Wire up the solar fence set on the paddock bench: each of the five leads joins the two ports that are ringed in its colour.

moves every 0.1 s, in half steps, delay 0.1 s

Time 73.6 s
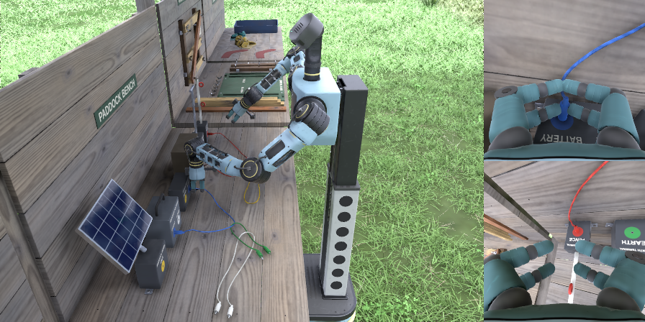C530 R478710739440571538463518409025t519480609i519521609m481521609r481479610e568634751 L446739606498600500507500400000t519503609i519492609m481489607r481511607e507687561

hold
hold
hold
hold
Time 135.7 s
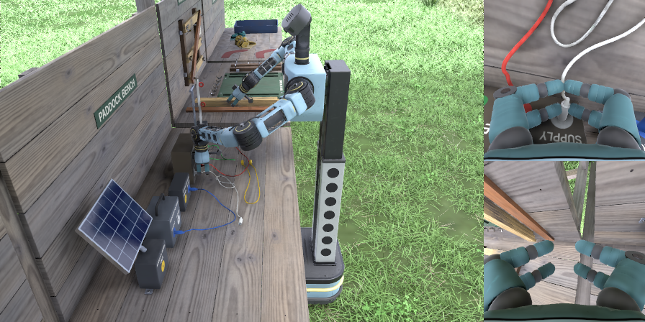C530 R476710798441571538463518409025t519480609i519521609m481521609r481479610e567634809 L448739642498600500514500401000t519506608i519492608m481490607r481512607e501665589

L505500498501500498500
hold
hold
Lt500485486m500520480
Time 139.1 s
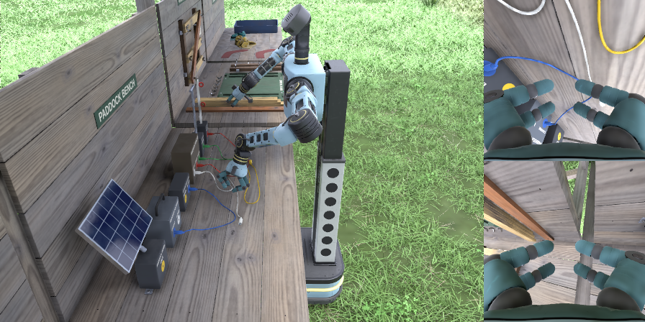C530 R476710798441571538463518409025t519480609i519521609m481521609r481479610e567634809 L483729588468594484590524465025t519520609i519480609m481479609r481521609e552640555

L542524405535464451500
L532518427532478458500
L523510447521488476500
L515504469
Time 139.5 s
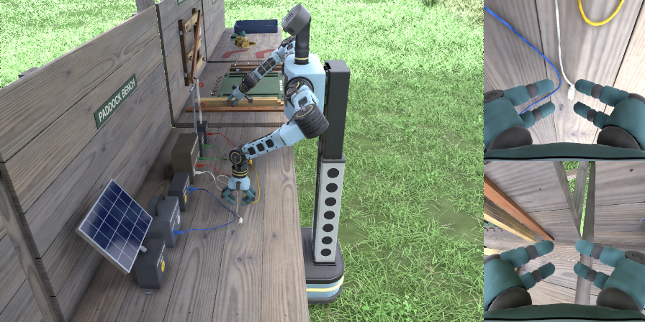C530 R476710798441571538463518409025t519480609i519521609m481521609r481479610e567634809 L491733570495600496600504491025t519520609i519480609m481479609r481521609e555637555

L511500487503498497500
hold
hold
hold
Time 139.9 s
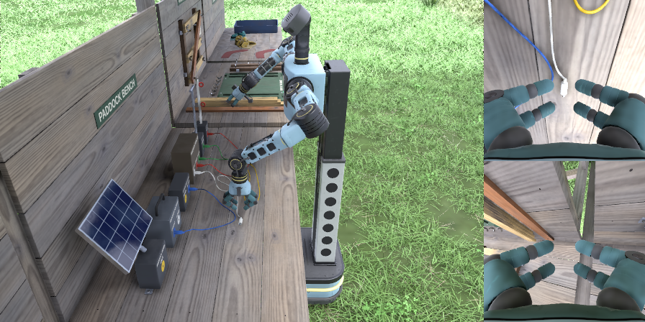C530 R476710798441571538463518409025t519480609i519521609m481521609r481479610e567634809 L493733566500600500600500494025t519520609i519480609m481479609r481521609e556636555

hold
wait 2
L501498503
hold
hold
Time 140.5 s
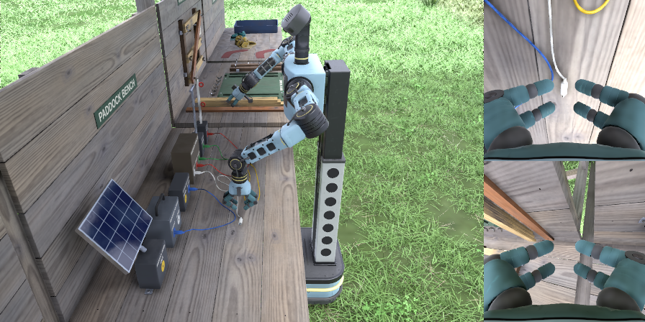C530 R476710798441571538463518409025t519480609i519521609m481521609r481479610e567634809 L493733566500600500600500494025t519520609i519480609m481479609r481521609e556636555

L502500501
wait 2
L505520498500504500500
L508540496500508500500
L508556496500510500500
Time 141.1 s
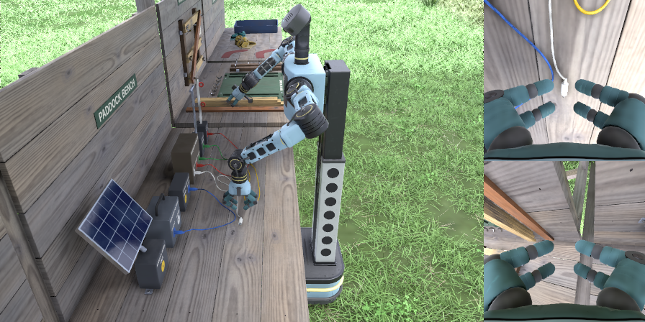C530 R476710798441571538463518409025t519480609i519521609m481521609r481479610e567634809 L492734566500600500600500493025t519520609i519480609m481479609r481521609e555637555

L507558498500508500500
L505550498
L504538499
L511522498
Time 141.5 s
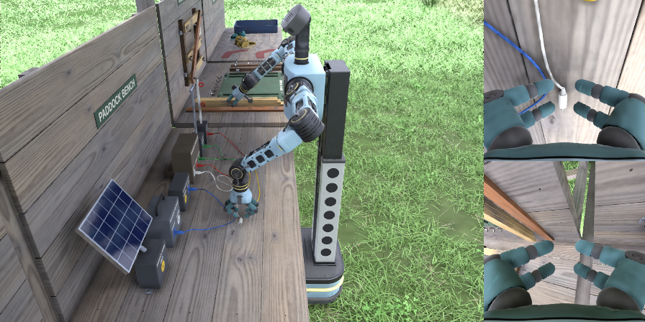C530 R476710798441571538463518409025t519480609i519521609m481521609r481479610e567634809 L493744566500600500599500488025t519520609i519480609m481479609r481521609e551640555

L520510497
L525502494
L528500493
L527500495
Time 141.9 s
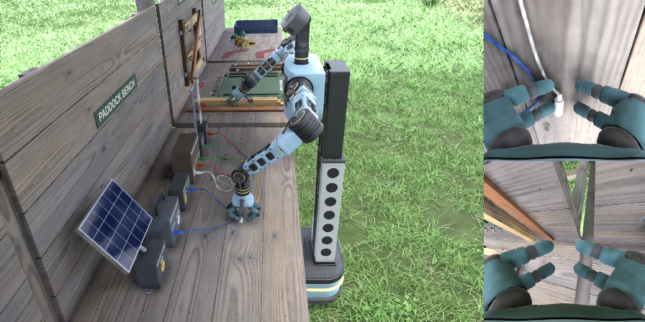C530 R476710798441571538463518409025t519480609i519521609m481521609r481479610e567634809 L496747565500600500599500488025t519520609i519480609m481479609r481521609e552641555

L527496495
L518478498e524488498
L506456500
L499442504
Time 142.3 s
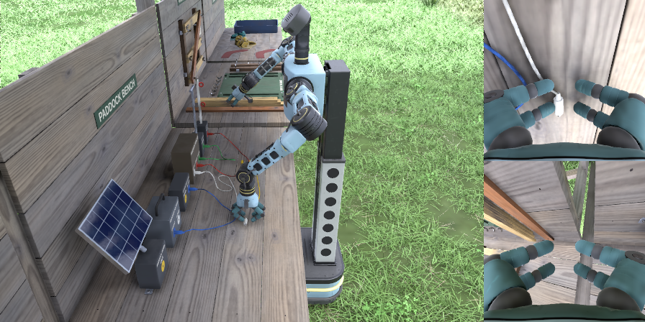C530 R476710798441571538463519409025t519480609i519521609m481521609r481479610e567634809 L500746564500600500599500488025t519520609i519480609m481479609r481521609e554638555

L500442506
L500450506
L500460506
hold
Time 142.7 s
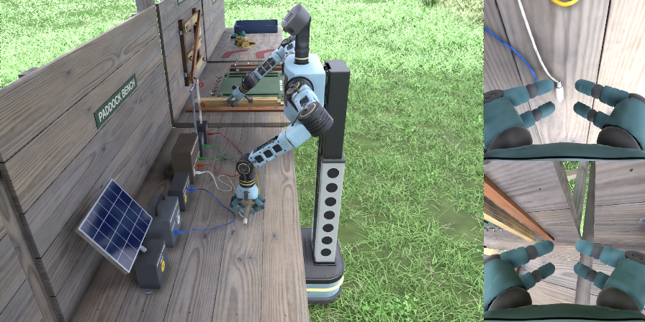C530 R476710798441571538463518409025t519480609i519521609m481521609r481479610e567634809 L499737565500600500599500488025t519520609i519480609m481479609r481521609e559635555

L502490501
hold
L502498501
hold
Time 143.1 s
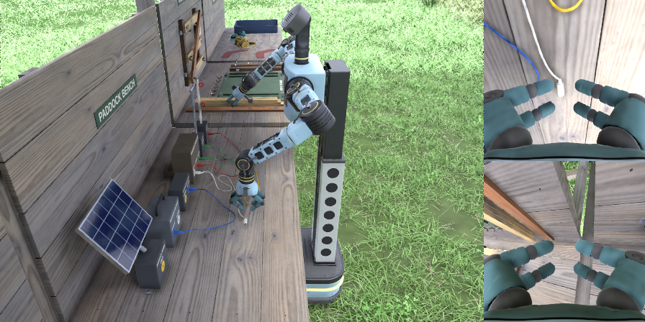C530 R476710798441571538463518409025t519480609i519521609m481521609r481479610e567634809 L499734565500600500599500488025t519520609i519480609m481479609r481521609e561634555

L500502500t500504500i500496500m500496500r500504500
L491520501500490500500
L485542501500478500500r500503500
L483560500500468500500
L487566500499468502500
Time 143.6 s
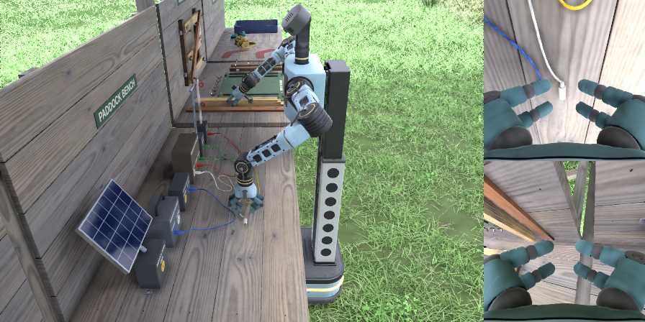C530 R476710798441571538463518409025t519480609i519521609m481521609r481479610e567634809 L498738565500600500600500496032t519524609i519476609m481476609r481524609e558636555

L494560500499478502500
L499548502
L502528501
L502512501
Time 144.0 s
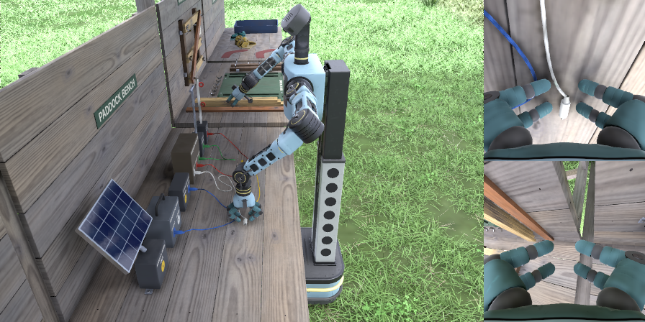C530 R476710798441571538463518409025t519480609i519521609m481521609r481479610e567634809 L496748565500600500600500508033t519524609i519476609m481475609r481524609e552641555

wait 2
Li500500501
Lt500495501i500505501m500505501r500495501
Li500505500m500505500
Li500505500m500505500
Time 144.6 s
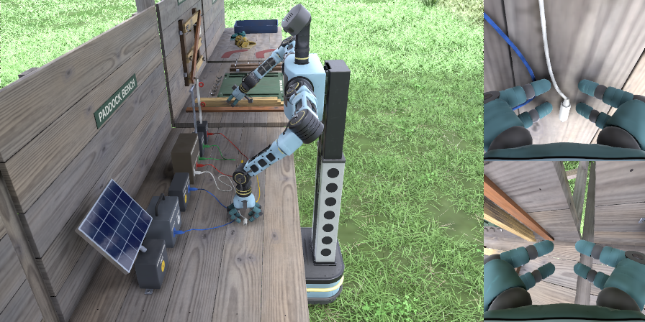C530 R476710798441571538463518409025t519480609i519521609m481521609r481479610e567634809 L496748565500600500600500508031t519523609i519476609m481476609r481523609e551642555

Lt500495500i500505500m500505500r500495500
Lt500495500i500505500m500505500r500495500
Lt500495500i500505500m500505500
Lt500496500i500505500m500505500r500496500
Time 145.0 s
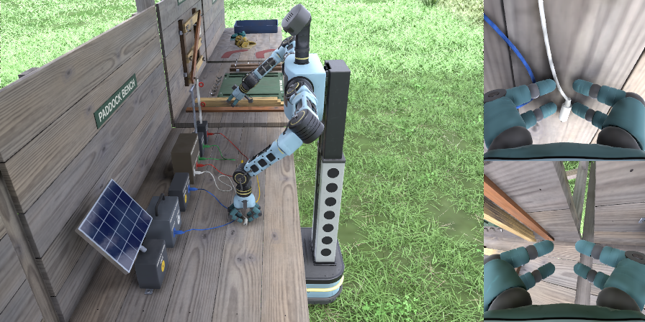C530 R476710798441571538463518409025t519480609i519521609m481521609r481479610e567634809 L496748565500600500600500508018t519516609i519483609m481482609r481517609e551642555

Lt500496501i500504501m500504501r500496501
Lt500496501i500504501m500502501r500501501
Lt500496501i500504501m500499501
Lt500495500i500505500
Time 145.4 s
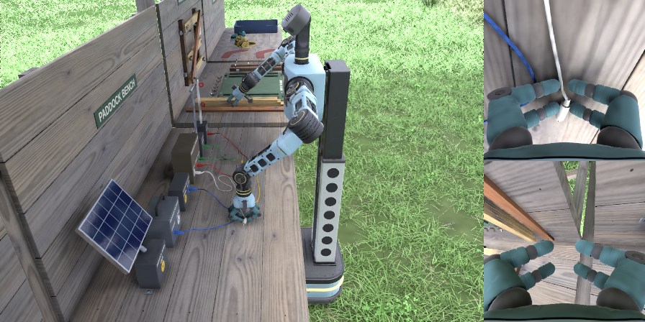C530 R476710798441571538463518409025t519480609i519521609m481521609r481479610e567634809 L496748565500600500600500508008t519511609i519487609m481486609r481514609e551642555

Lt500495500i500505500
Lt500495500i500505500
Lt500495500i500505500m500499500
Lt500497497i500505496m500505497r500495497
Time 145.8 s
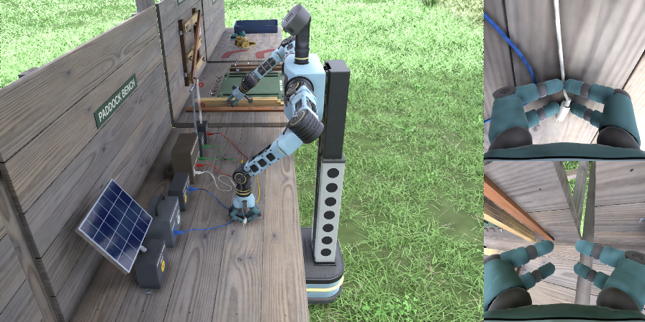C530 R476710798441571538463518409025t519480609i519521609m481521609r481479610e567634809 L496748565500600500600500508000t519507609i519491609m481486609r481516609e551642555

Lt500491491i500515487m500516488r500484488
Lt500485485i500522477m500523479r500477479
Lt500484484i500523475m500523477r500477477
Lt500485486i500521477m500521479r500478478
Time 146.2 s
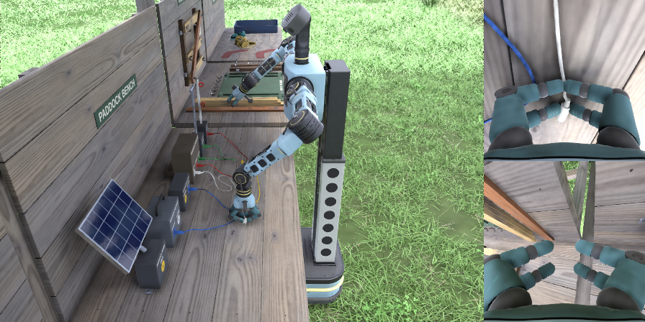C530 R476710798441571538463518409025t519480609i519521609m481521609r481479610e567634809 L496749565500600500600500508000t519505607i519493607m481489607r481513607e551642555

hold
hold
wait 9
L502496501
L502476501
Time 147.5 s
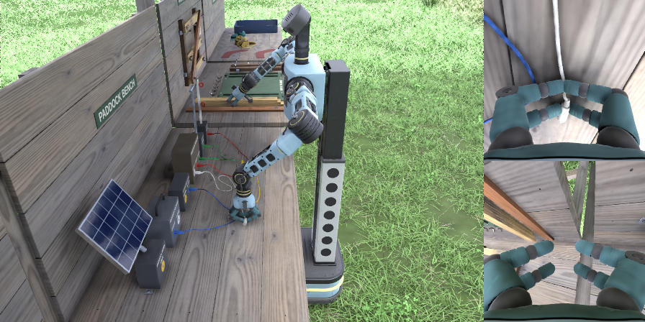C530 R476710798441571538463518409025t519480609i519521609m481521609r481479610e567634809 L496749565500600500600500508000t519504607i519494607m481490606r481513607e551642555

L500450500500502500500
L492420497497520503500
L482406496494544504500
L467414490492566506500
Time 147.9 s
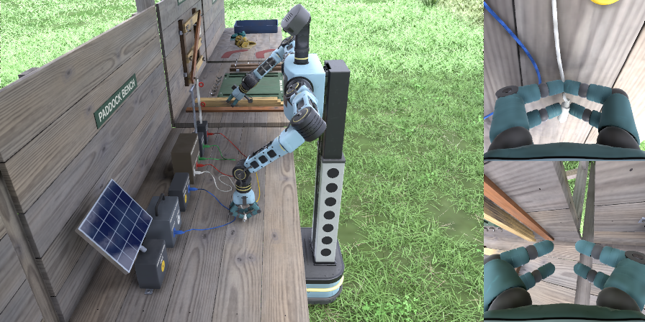C530 R476710798441571538463519409025t519480609i519521609m481521609r481479610e567634809 L496742565499600500600501505000t519504607i519494607m481490606r481513607e554638555

L453436488492580504500
L444462484493588502500
L441482481496590499500
L441494481496592499500
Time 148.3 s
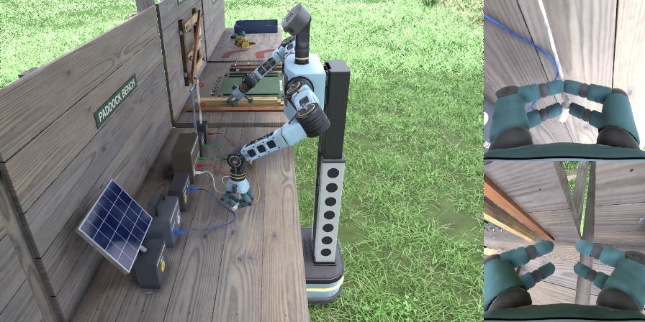C530 R476710798441571538463518409025t519480609i519521609m481521609r481479610e567634809 L488730563496600496593503462000t519504607i519494607m481490606r481513607e556636555

L441498481496592499500
L441502481494592498500
L438506482494590498500
L431510484498590495500
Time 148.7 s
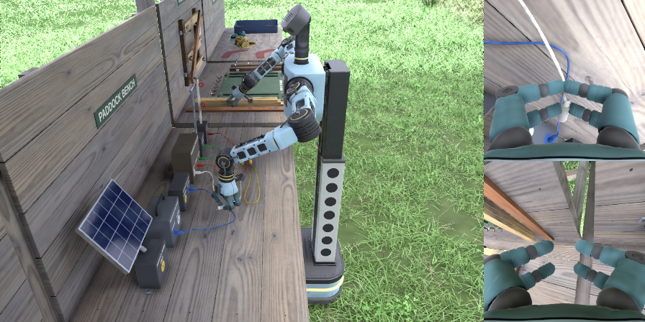C530 R476710798441571538463518409025t519480609i519521609m481521609r481479610e567634809 L478729560495600497559500419000t519504607i519494607m481490606r481513607e549641555

L422516485500588494500
L417522488503578492500e414546527
L416526491502564494500
L427524497501542496500
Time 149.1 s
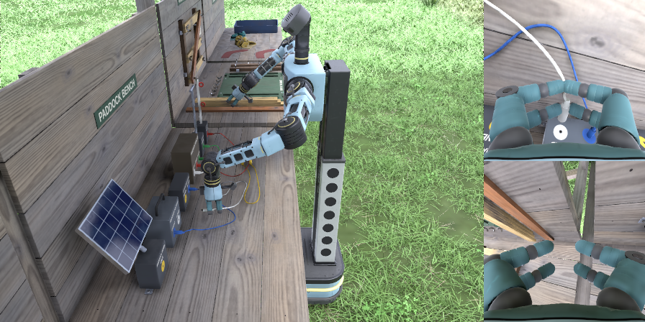C530 R476710798441571538463518409025t519480609i519521609m481521609r481479610e567634809 L465732557498600499511499401000t519504607i519494607m481490606r481513607e537649558

L442520503
L467512503
hold
hold
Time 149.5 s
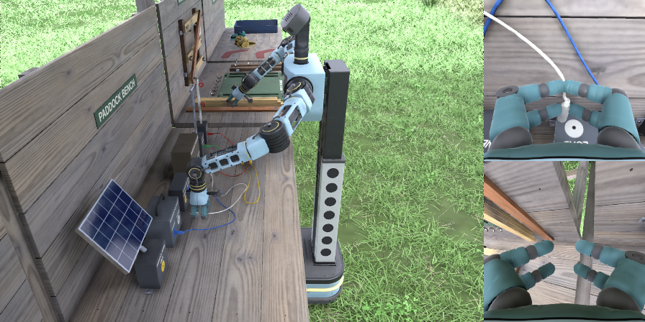C530 R476710798441571538463518409025t519480609i519521609m481521609r481479610e567633809 L454736557501600501493501400000t519504607i519494607m481490606r481513607e525654563

L502498501
hold
L498500499500498500500
L490508492499488502500
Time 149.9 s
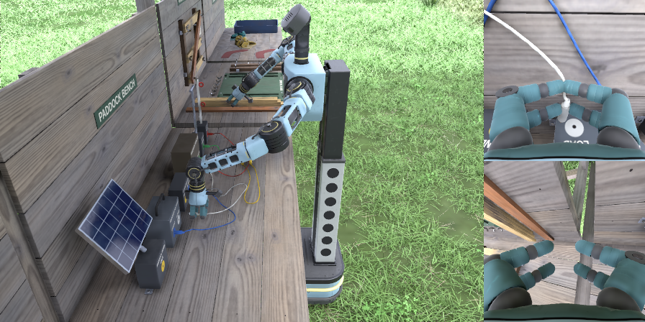C530 R476710798441571538463519409025t519480609i519521609m481521609r481479610e567633809 L453736557500600500493500400000t519504607i519494607m481490606r481513607e525654563

L482516485499478502500
L477518481501470503500
L474514484501468503500
L476508489499478502500
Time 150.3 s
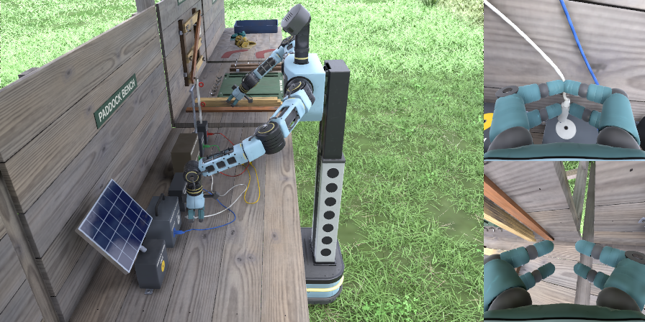C530 R476710798441571538463518409025t519480609i519521609m481521609r481479610e567633809 L450739554499600501506501400000t519504607i519494607m481490606r481513607e522656566

L480504497
L485500501
L489498502
L489498502
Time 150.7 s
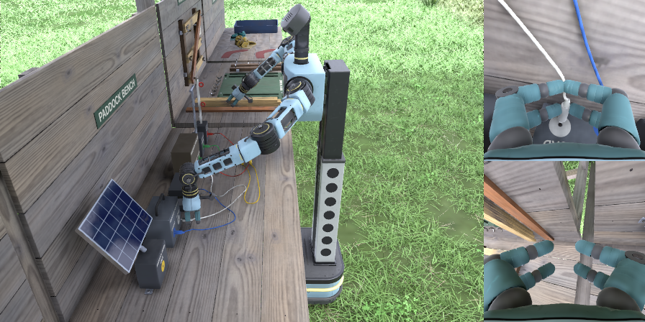C530 R476710798441571538463518409025t519480609i519521609m481521609r481479610e567633809 L446740554499600500513500401000t519504607i519494607m481490606r481513607e518658569

L489498500
L487498502
L487498502
L485498501
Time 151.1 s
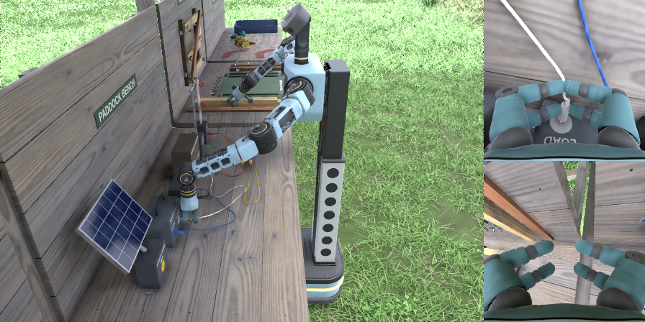C530 R476710798441571538463518409025t519480609i519521609m481521609r481479610e567633809 L444739554499600500513500401000t519504607i519494607m481490606r481513607e515659571

L482500502
L480500502
L478500503
hold
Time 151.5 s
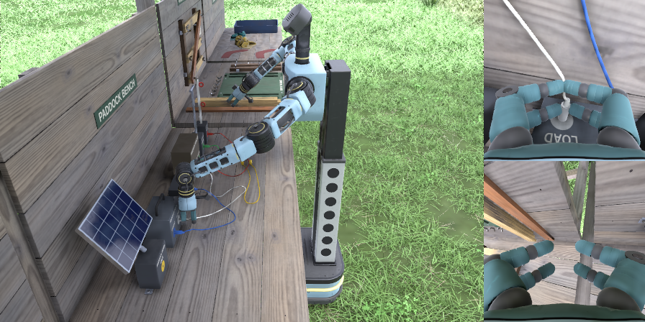C530 R476710798441571538463518409025t519480609i519521609m481521609r481479610e567634809 L442739554499600500513500401000t519504607i519494607m481490606r481513607e513660574

hold
hold
hold
hold
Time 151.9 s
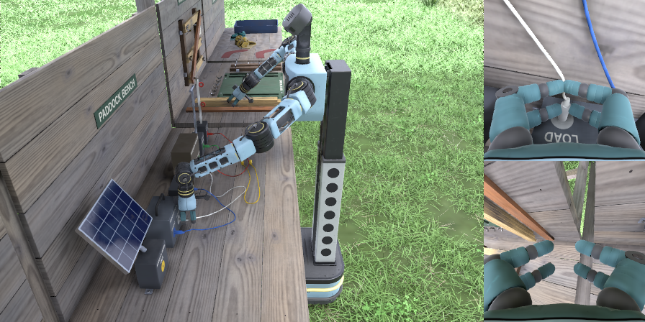C530 R477710798440571538463518409025t519480609i519521609m481521609r481479610e567634809 L442739554498600500513500401000t519504607i519494607m481490606r481513607e512660575

L496500501
L504500499
hold
L504500501
hold
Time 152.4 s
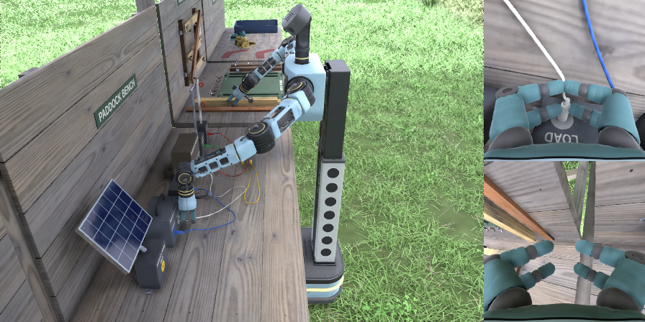C530 R476710798441571538463518409025t519480609i519521609m481521609r481479610e567634809 L442739554498600500513500401000t519504607i519494607m481490606r481513607e513660573

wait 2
Li500520478m500520480r500478479
Lt500492492i500514486m500515487r500483486
L500500500t500506499i500499497m500502498r500496497
Lt500515502i500487502m500491503r500506502
Lt500517503i500484503m500489503r500508502
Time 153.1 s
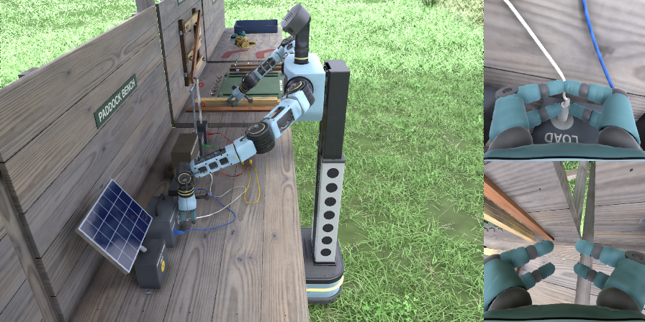C530 R476710798441571538463518409025t519480609i519521609m481521609r481479610e567633809 L442739554499600500513500401000t519505607i519494606m481489607r481513607e513660573

Lt500514502i500485503m500489502r500509502
Lt500505500i500493501m500494501r500506501
L502498501500498500500i500498500m500498500r500502500
Lm500501500r500499500
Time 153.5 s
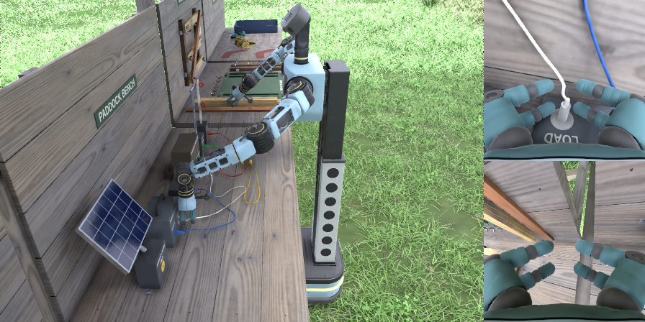C530 R476710798441571538463519409025t519480609i519521609m481521609r481479610e567633809 L442740554499600500513500401027t519522609i519479609m481479609r481521609e513660573

Lt500499500i500501500
Lr500499500
hold
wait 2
L524472498
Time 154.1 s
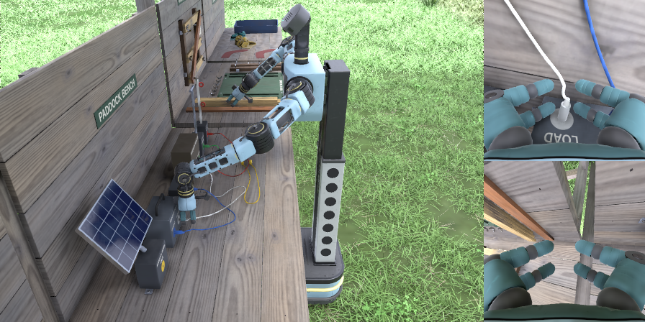C530 R476710798441571538463518409025t519480609i519521609m481521609r481479610e567633809 L442740554499600500514500401025t519521609i519479609m481479609r481521609e513660573

L546446497499502502500
L574426495492504512500
L588426504482508527500
L582440538470514542500
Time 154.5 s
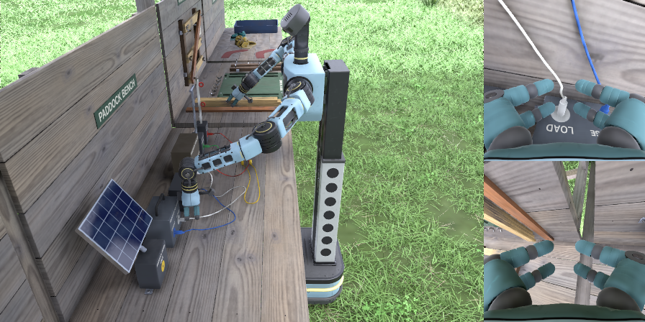C530 R476710798441571538463518409025t519480609i519521609m481521609r481479610e567633809 L448733553497600498513499401025t519521609i519479609m481480609r481521609e522655565

L565456585463520555500
L549472624463526561500
L540482646468532561500
L537492653481536542500
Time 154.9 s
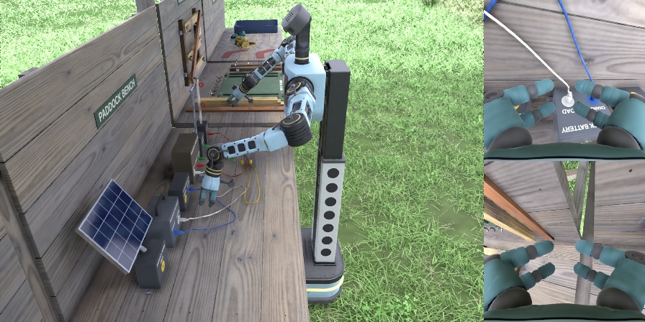C530 R476710798441571539463519409025t519480609i519521609m481521609r481479610e567634809 L459724563467592479506480402025t519521609i519479609m481480609r481521609e545644556

L537500651496538518500
L540508644505538491500
L542514638509538474500
L543516636510540467500
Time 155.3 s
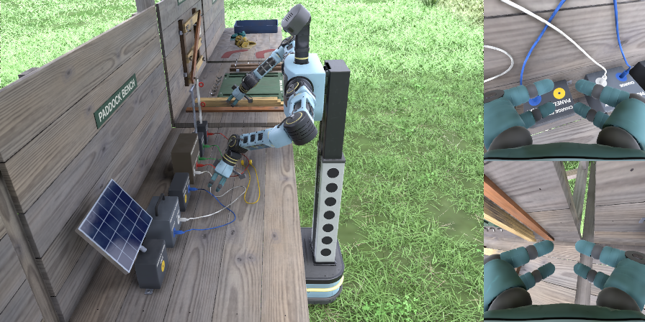C530 R476710798441571538463518409025t519480609i519521609m481521609r481479610e567634810 L465723589449584482489473404025t519521609i519479609m481480609r481521609e546644555

L542514638508540467500e438540518
L542512640506542472500e432540523
L540510639504544478500e425542531
L540510639503544486500e425546537
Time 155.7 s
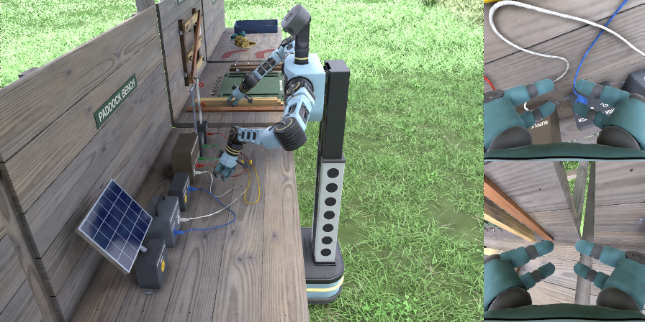C530 R476710798441571538463518409025t519480609i519521609m481521609r481479610e567634809 L472726613462593496463481409025t519521609i519479609m481480609r481521609e537650558

L540510639503542491500
L540508639504542495500
L539506641505542498500
L537506641506540500500
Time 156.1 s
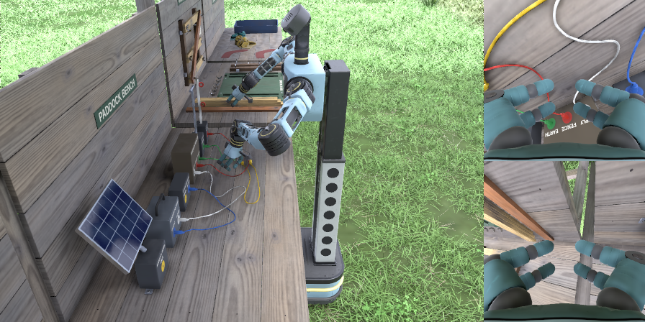C530 R476710798441571538463518409025t519480609i519521609m481521609r481479610e567634809 L479728638469595506440486421025t519521609i519479609m481480609r481521609e524659565

L537506641506538500500
L538506639508536501500
L538506639507534498500e435542598
L539508635496530486500
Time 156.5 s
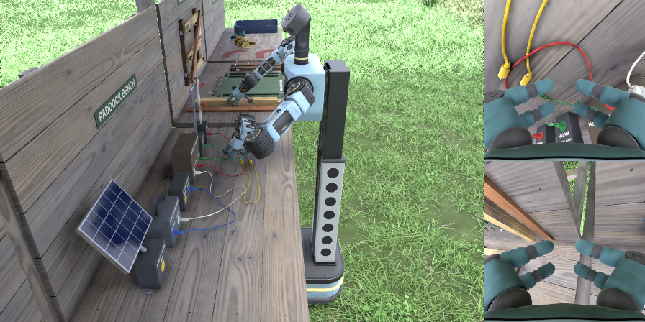C530 R476710798441571538463518409025t519480609i519521609m481521609r481479610e567634809 L485729662472595516423488437025t519521609i519479609m481480609r481521609e511668579

L539512630482526472500
L537514617470522464500
L532512601467516463500
L528508578474510472500
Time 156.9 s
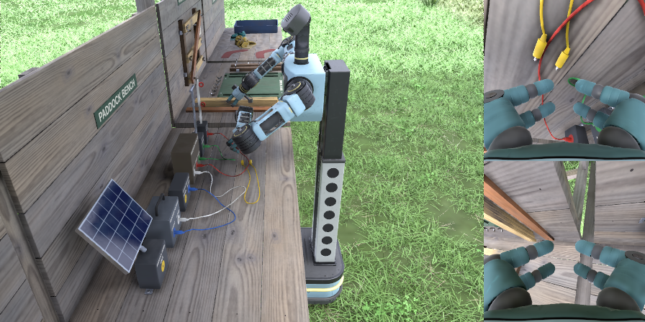C530 R476710798441571538463519409025t519480609i519521609m481521609r481479610e567634809 L491732685487598512413494451025t519521609i519479609m481480609r481521609e499674602

L523502559486506485500
L516500533
hold
hold
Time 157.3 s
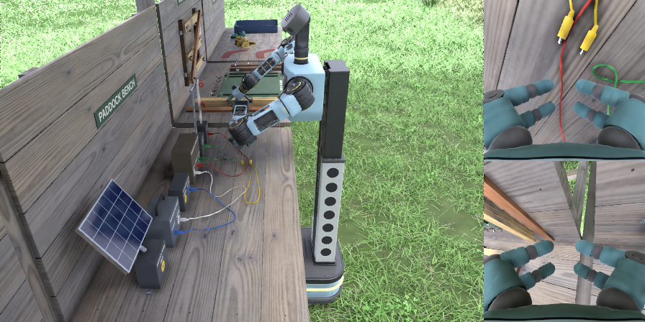C530 R476710798441571538463518409025t519480609i519521609m481521609r481479610e567634809 L495733697500600500410500456025t519521609i519479609m481480609r481521609e496675620

L501500498500500500500
hold
hold
L503522499
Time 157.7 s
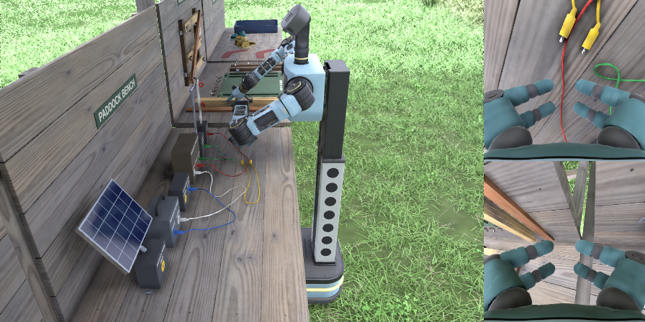C530 R476710798441571538463518409025t519480609i519521609m481521609r481479610e567634809 L495733697500600500410500456025t519521609i519479609m481480609r481521609e496675621

L503546499
L504566499
L503568499
L503560499
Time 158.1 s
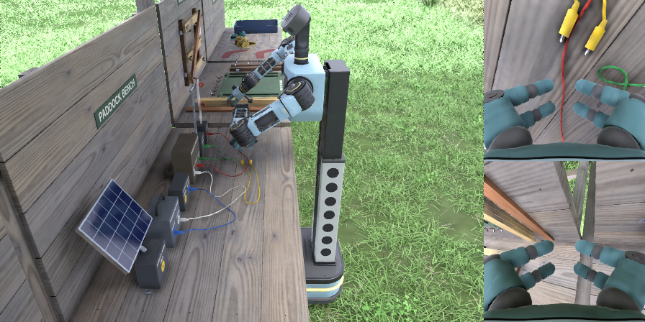C530 R476710798441571538463518409025t519480609i519521609m481521609r481479610e567634809 L496740697500600500410500456025t519521609i519479609m481480609r481521609e498677621

L503544499
L503526499
hold
hold
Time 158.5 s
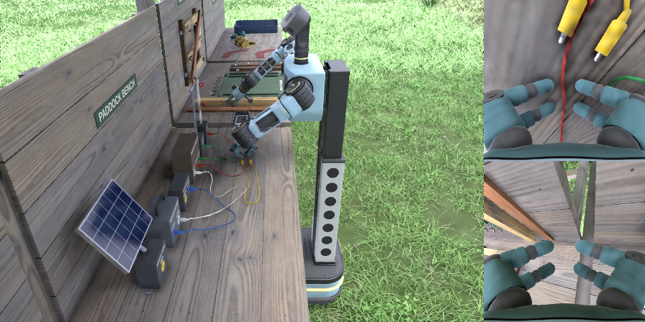C530 R476710798441571538463518409025t519480609i519521609m481521609r481479610e567634809 L496748698500600500410500456025t519521609i519479609m481480609r481521609e500680622

hold
Lt500495500i500505500m500505500r500495500
hold
Lt500495500
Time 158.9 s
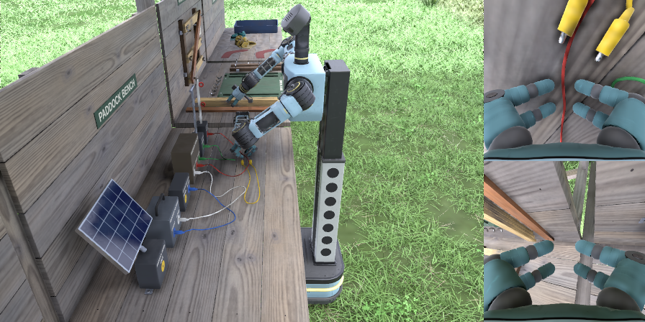C530 R476710798441571538463518409025t519480609i519521609m481521609r481479610e567634809 L496748698500600500410500456021t519518609i519482609m481482609r481519609e500680622

Lt500495500i500504500m500505500r500495500
Lt500496501i500504501m500504501
Lt500496501i500504501m500504501r500496501
Lt500496501i500504501m500504501r500496501
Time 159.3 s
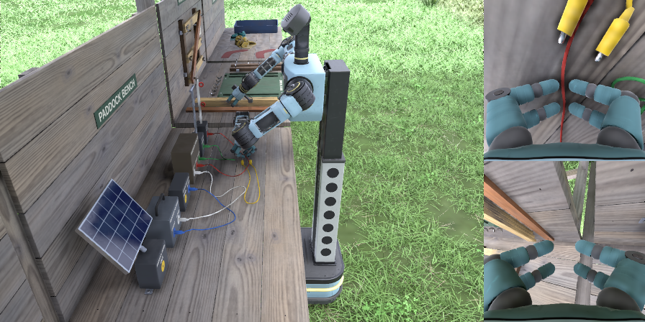C530 R476710798441571538463518409025t519480609i519521609m481521609r481479610e567634809 L496749698500600500410500456010t519513609i519487609m481487609r481513609e500681622

Lt500495500i500505500m500505500r500495500
Lt500495500i500505500m500505500r500495500
Lt500495500i500505500m500505500r500495500
Lt500495500i500505500m500505500r500495500
